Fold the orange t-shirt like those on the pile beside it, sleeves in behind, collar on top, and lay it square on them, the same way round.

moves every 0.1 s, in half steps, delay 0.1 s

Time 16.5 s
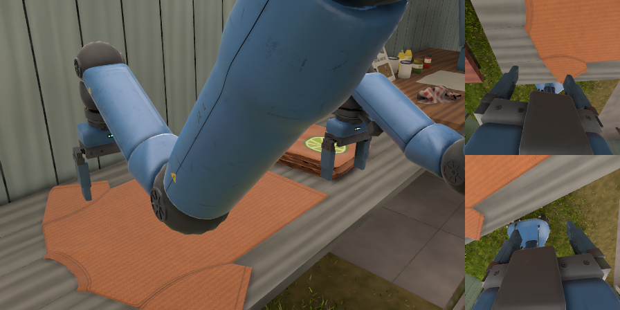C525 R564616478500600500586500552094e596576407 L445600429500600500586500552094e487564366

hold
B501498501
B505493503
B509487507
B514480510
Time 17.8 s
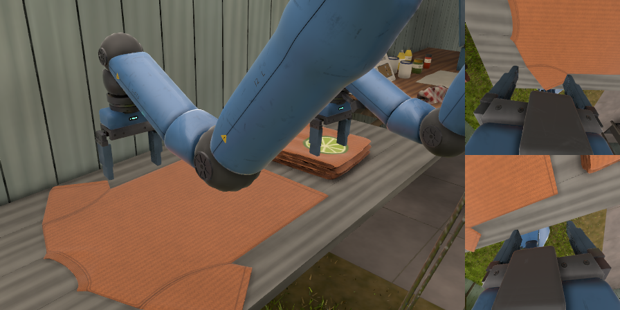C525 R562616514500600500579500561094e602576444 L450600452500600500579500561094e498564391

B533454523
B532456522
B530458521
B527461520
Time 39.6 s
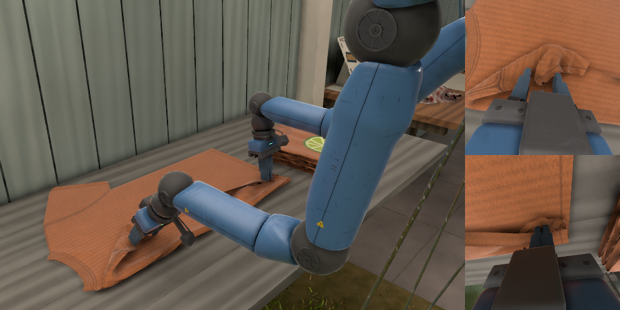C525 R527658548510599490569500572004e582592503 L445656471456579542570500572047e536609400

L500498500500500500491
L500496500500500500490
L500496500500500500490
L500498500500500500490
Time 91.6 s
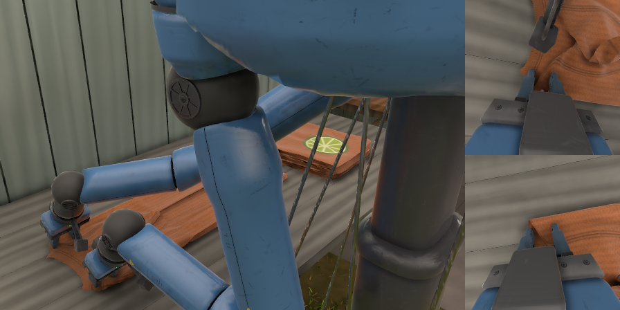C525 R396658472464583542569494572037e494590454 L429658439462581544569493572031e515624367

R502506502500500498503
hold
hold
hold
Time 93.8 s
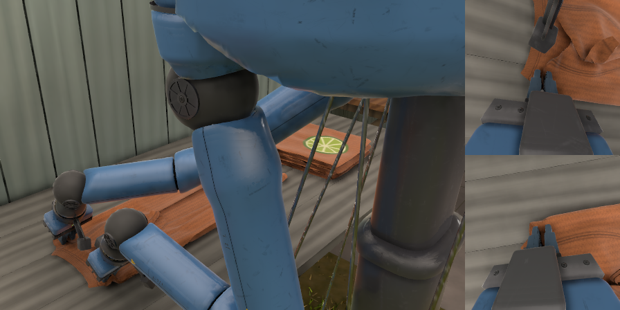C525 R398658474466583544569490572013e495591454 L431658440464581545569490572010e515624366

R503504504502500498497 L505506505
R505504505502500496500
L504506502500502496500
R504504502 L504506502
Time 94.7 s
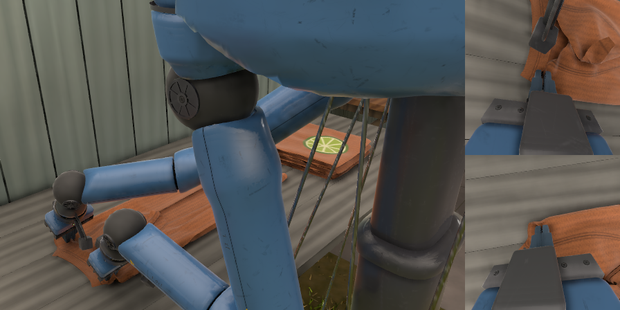C525 R399658475468583546569487571003e495591454 L432658441466581547569487571007e515624366

R502504500500500500506
R500504500500500500511
R498504498
R496504498498500502514
R497504496
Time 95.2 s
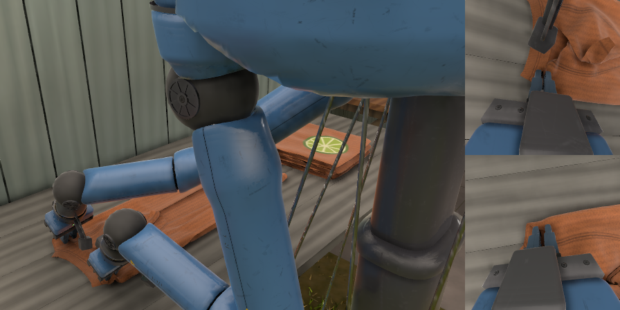C525 R398658474468583545569488571019e495591454 L432658441466581547569487571007e515624366

R497504496498500502507
R495504493498500502500
R495506495498500502507
R495506495496500501500
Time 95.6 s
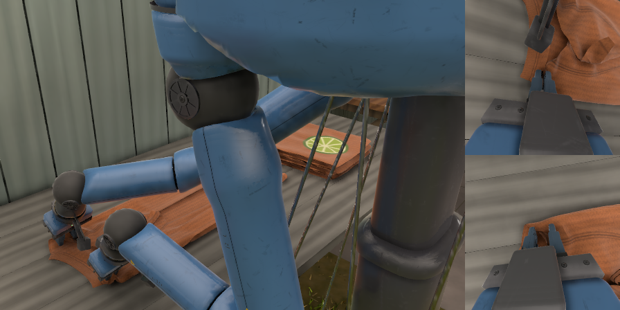C525 R397658473466583544569490571026e494591454 L432658441466581547569487571007e515624366

R497504496
R499500496498500500500
R498496498498500502514
R502490500
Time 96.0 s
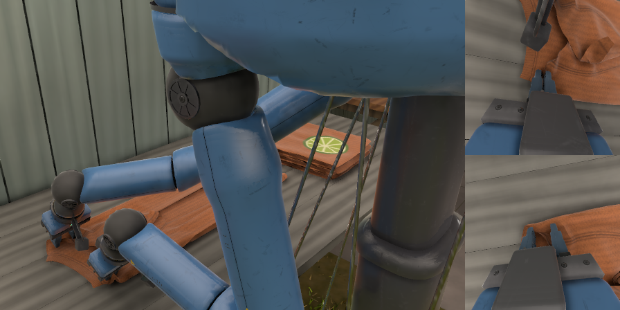C525 R396658472465584543569492572033e494590454 L432658441466581547569487571007e515624366

R505486505498500502510
R507490505496500503500
R509500505496500503500
R505506505
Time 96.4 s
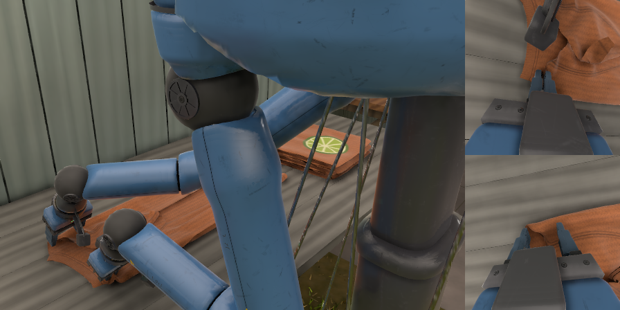C525 R397656473464584541570495572056e498595455 L432658441466581547569487571007e515624366

R502512502
R500514500
R498514500
hold
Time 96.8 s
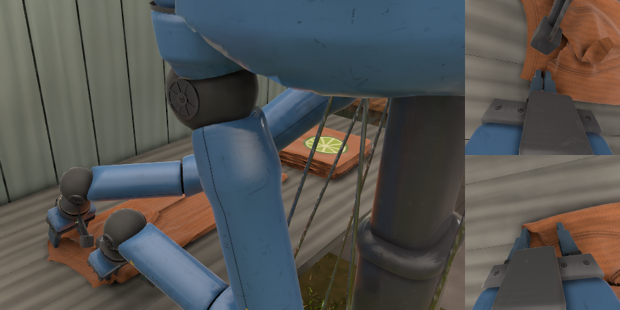C525 R398658474463584540570496572056e498596456 L432658441466581547569487571007e515624366

hold
R500506500
hold
R500506500500500500490
R502506500500500500490
R502506500500500500490
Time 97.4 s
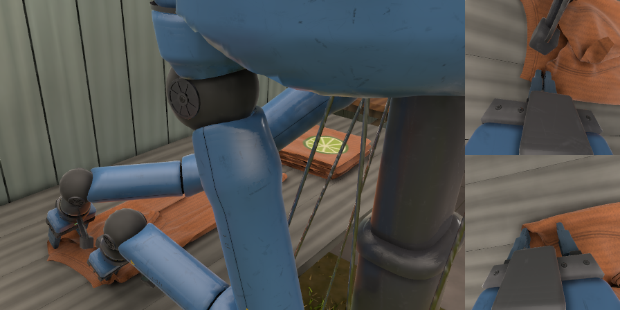C525 R398658474463584540570497572056e499596456 L432658441466581547569487571007e515624366

R502506502500500498490
R503506504500498498490
R505506507
R507506507500500498490
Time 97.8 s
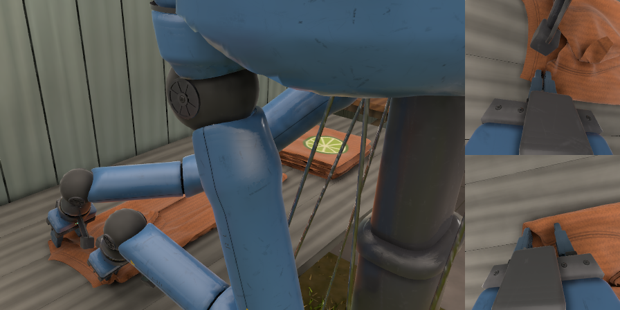C525 R398658474463584540569496572046e499597456 L432658441466581547569487571007e515624366

R507506507
R505506505500500498490
R505506507500500498490
R503506506500500500490
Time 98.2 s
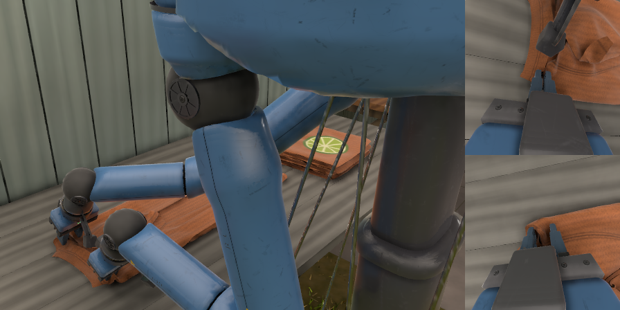C525 R400658475463584541569495572028e500598456 L432658441466581547569487571007e515624366

R505506507
R505506505500500498490
R505508507500502498491
R505508507500502498496
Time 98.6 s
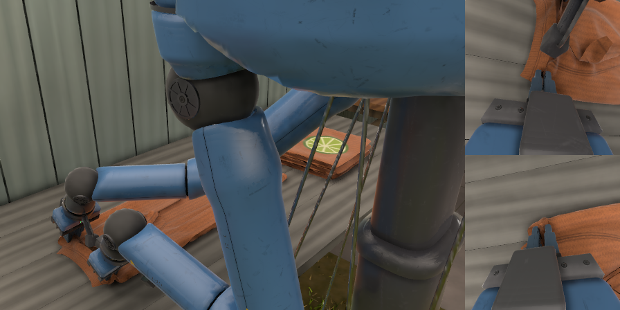C525 R400658476463583541569495572011e501599456 L432658441466581547569487571007e515624366

R507506507502500498500
R507506509502500496495
R507508507
R505508507
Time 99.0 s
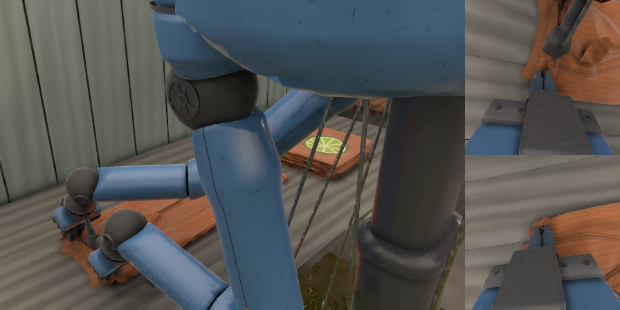C525 R401658476464583542569494572007e501599457 L432658441466581548569487571007e515624366

hold
hold
R503506504
hold
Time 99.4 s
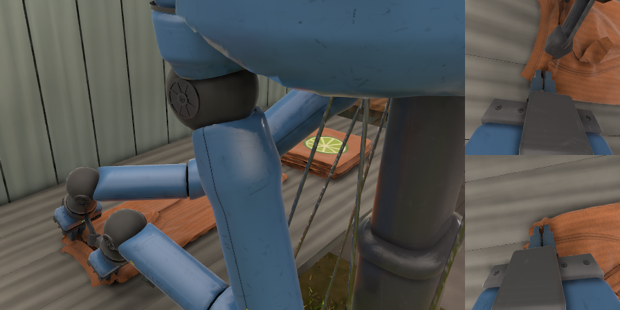C525 R402658477464583542569493572007e502600457 L432658441466581548569487571007e515624366

hold
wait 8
R503504504 L502502500
R507488509498500500500 L507486507500500498500
R510472513496500501500 L512470514
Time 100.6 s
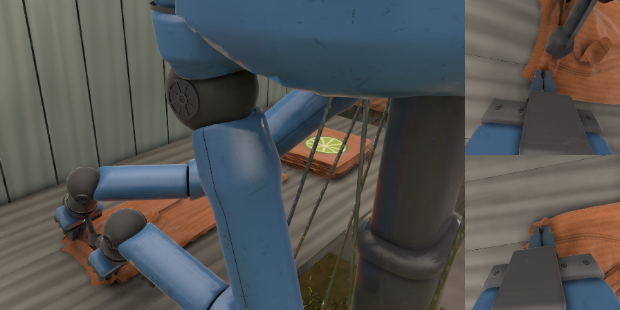C525 R402658477465584542569493572007e502600457 L432658441466581547569487571007e515624366

R514464516496500501500 L516460516502500496500
R516464516496500501500 L518460516
R516466518496500503500 L518462518502500496500
R514466518496500503500 L518462518502500496500
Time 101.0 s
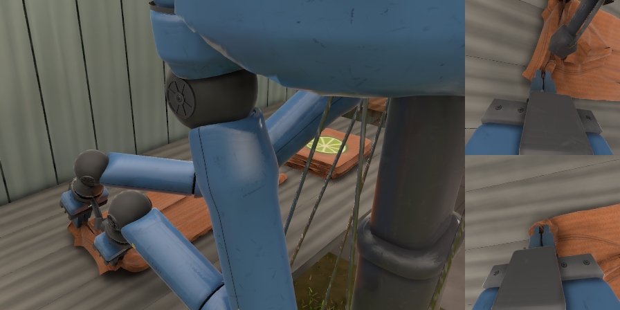C525 R406650481463584539569498572007e507605460 L436649446468581549568484571006e512624366

R514466518494500501500 L518462518502500496500
R516466518494500501500 L518464518502500496500
R518466518496502503500 L520464521503500494500
R518468518496502503500 L520464521503502494500
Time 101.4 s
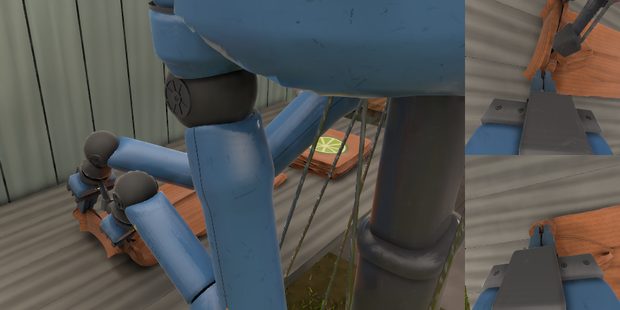C525 R409642485461585535569502572007e510608462 L440640450470581550568481571006e507625367

R511480511 L513478512
R503494504
hold
hold
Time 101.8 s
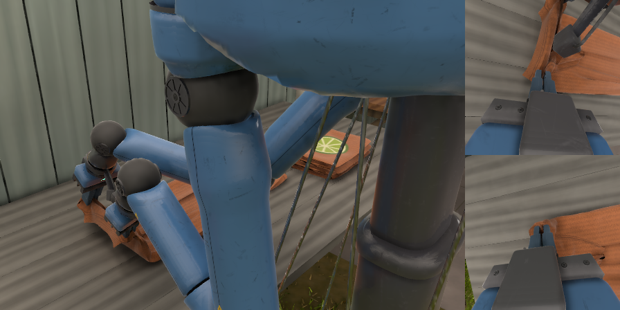C525 R410640487461586534570503572007e511608463 L442638451472581551568480570006e506626368

hold
hold
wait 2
L500502502
hold
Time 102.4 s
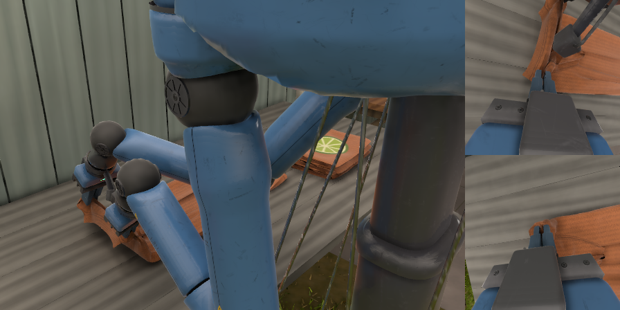C525 R410640487461585534570503572007e511608463 L442638451472581551568479570006e506626368

hold
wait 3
R500500500
Re502492500 Le505488495
R500502500e504484500 Le507480491
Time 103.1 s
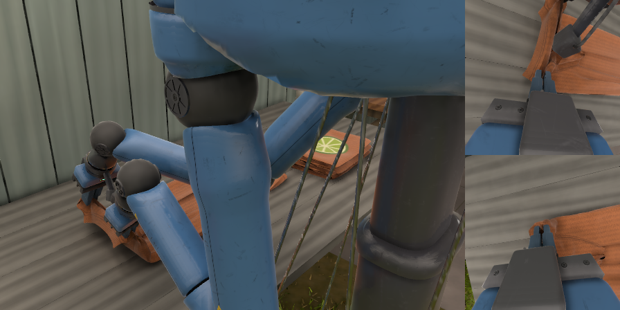C525 R410640487461585534570503572007e511608463 L442638452472581551568479570006e506626368

Re504480500 Le509474489
Re506478501 L502502498e510470487
Re506474501 Le510466487
Re506470501 Le510462487
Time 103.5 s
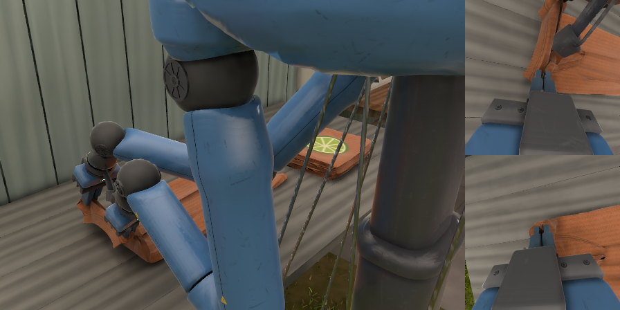C525 R410640487461585534570503572007e512604463 L442638452472581551568479570006e507620366

Re504466500 Le509458489
Re504462500 L500500500e509456489
Re504462500 Le507456489
Re502462500 Le507456491
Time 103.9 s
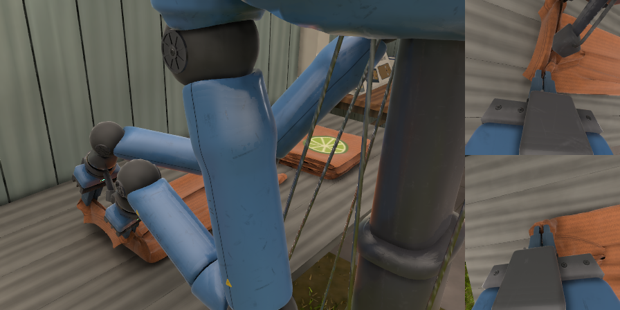C525 R410640487461585534570503572007e513597463 L442638452472581551568479570006e509611364

Re502462500 Le505456493
Re500460500 Le505458495
Re500460500 Le505458495
R500498500e498458500 Le503458494
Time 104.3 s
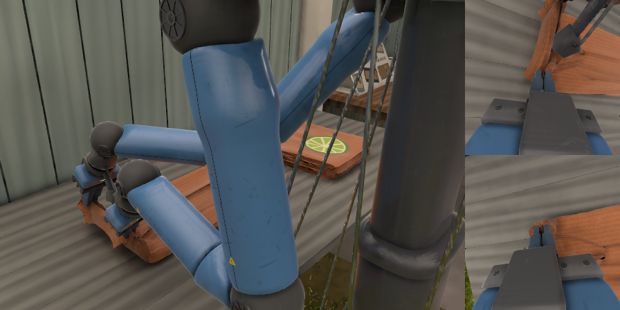C525 R410640487461585534570503572007e513586463 L442638452472581551568479570006e511599362

Re498462502 Le502462496
Re498468502 L500498500e500470498
Re498474502 Le500476498
Re498480500 Le500480498
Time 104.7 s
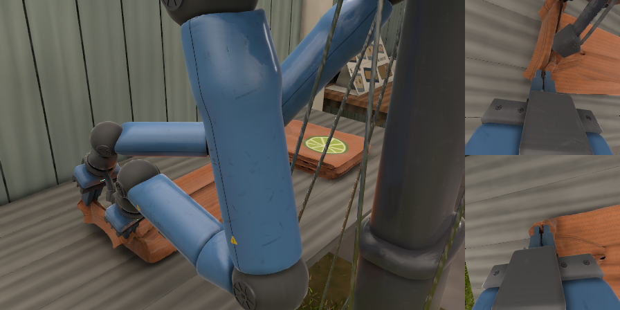C525 R410640487461586534570503572007e513579463 L442638452472581551568479570006e511594362

R500498500
Re500492500 Le500492498
hold
hold
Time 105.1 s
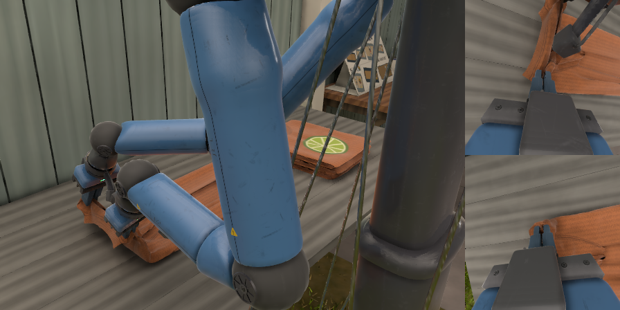C525 R410640487461585534570503572007e512576463 L442638452472581551568479570006e511591362

hold
hold
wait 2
R509482509498500502500 L511482509500500498500
R518468518494500501500 L520464519502500496500
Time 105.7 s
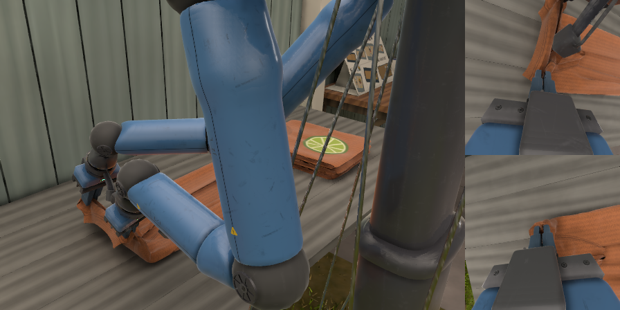C525 R411638487460585533570504572007e513577464 L442637452472581551568479570006e511591362

R524464521494498501500 L523458523505500495500
R523464523494500503500 L525460525503500494500
R523462523494500503500 L525460527503500494500
R521462525494500503500 L525460525505502495500
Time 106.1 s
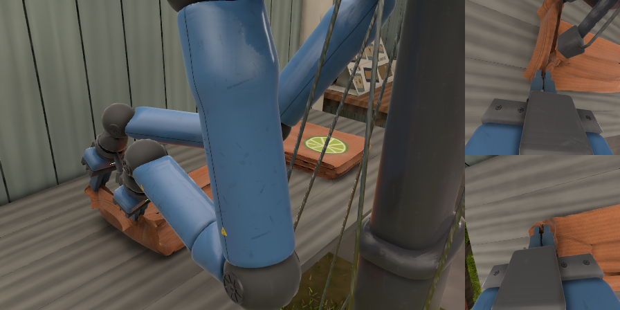C525 R415631492459586529569509572007e518580465 L447629457475581553567475570006e509591362

R523464525494500501500 L525460525505502493500
R525464525494500501500 L527460528503500492500
R525464525494500503500 L529462530503500494500
R525464527494500503500 L529462530505502495500
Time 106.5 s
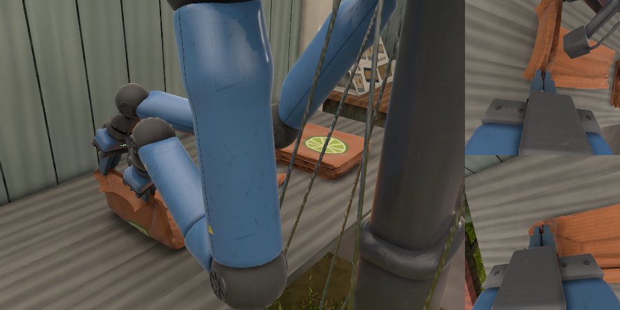C525 R421623497457587525569513571007e523583468 L453620463479581555566470569006e505592363

R527464528494500501500 L529462530505502493500
R527464528494500501500 L529460530
R527464530494500501500 L530462530503500494500
R528464532494500501500 L530462532503500492500
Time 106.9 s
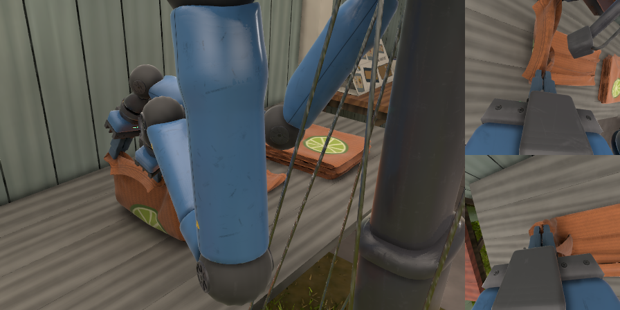C525 R426615503456587520568518571007e527585471 L459612470483580557565466568006e500593367

R530464532496500501500 L532462534503502492500
R532464532496500501500 L534462535505502495500
R532464532494500503500 L534462535505502495500
R532464534494498503500 L534462535503502494500
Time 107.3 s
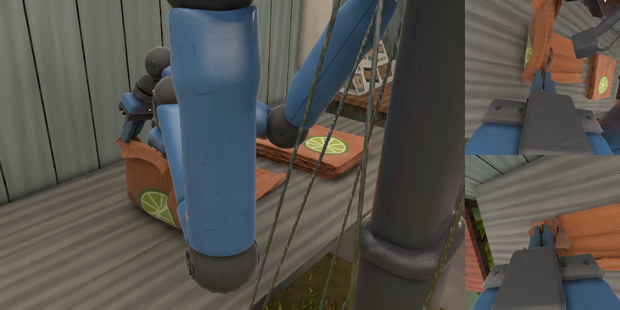C525 R434606512454587516568523570007e530585475 L467603478487579560564460566006e495595376

R534464535494498501500 L536462537503500494500
R530468532 L534466535505500495500
R518480520498500500500 L522480521
hold
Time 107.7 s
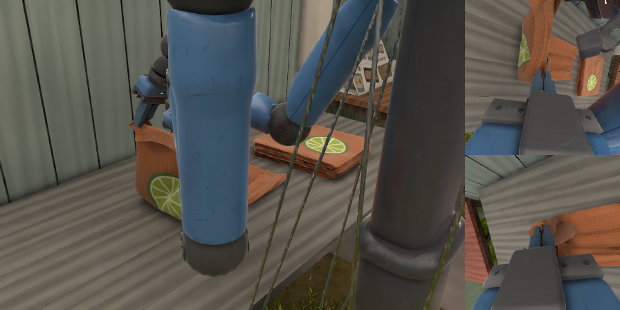C525 R440600518453588513567525570007e531585479 L474596485490578562562457565006e493595384

R500498498 L500498498
hold
hold
hold
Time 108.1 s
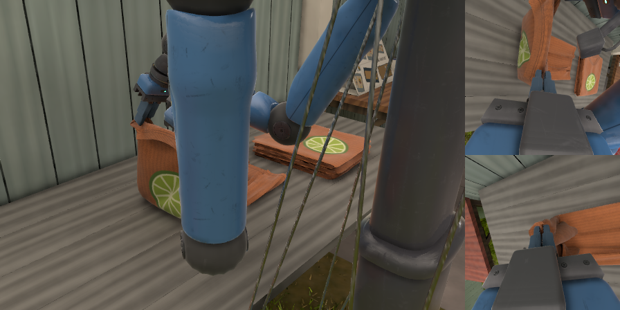C525 R440600518453588513567525570007e531585479 L474596485490578562562456565006e493595384

hold
hold
hold
hold
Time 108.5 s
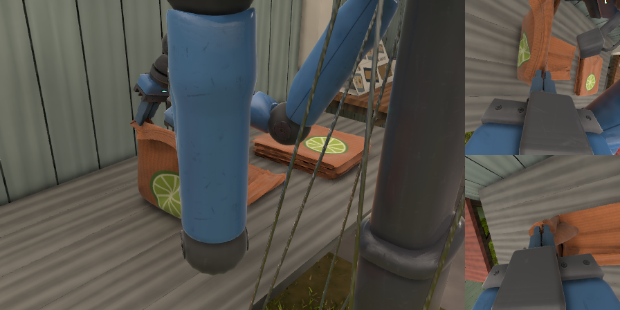C525 R440600518453588513567525570007e531585479 L474596485490578562562456565006e493595384

hold
hold
hold
hold
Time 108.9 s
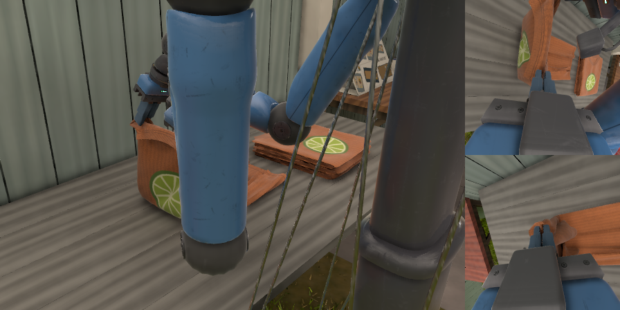C525 R440600518453588513567525570007e531585479 L474596485490578562562456565006e493595384

hold
hold
hold
hold
